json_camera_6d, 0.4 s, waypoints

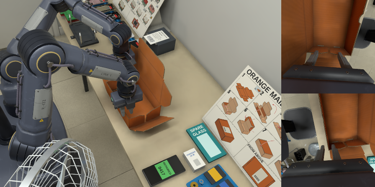R -55 72 1095, -4 63 78, 91 -29 28, 24. L -84 -85 1249, -3 65 76, -88 34 -33, 66. Base. Camera 977, 3 -65 -76
{"right": {"position": [-0.055, 0.072, 1.095], "rotation": [-0.403, -0.723, 0.561, 0.915, -0.292, 0.280], "gripper": 0.024}, "left": {"position": [-0.084, -0.085, 1.249], "rotation": [0.473, 0.677, -0.564, -0.881, 0.343, -0.327], "gripper": 0.066}, "base": [0.000, 0.000, 0.000]}

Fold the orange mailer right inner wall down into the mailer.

{"right": {"position": [-0.021, 0.075, 1.024], "rotation": [0.024, -0.867, 0.499, 0.988, 0.095, 0.118], "gripper": 0.048}, "left": {"position": [-0.085, -0.081, 1.252], "rotation": [0.472, 0.677, -0.564, -0.881, 0.341, -0.328], "gripper": 0.066}, "base": [0.000, 0.000, 0.000]}
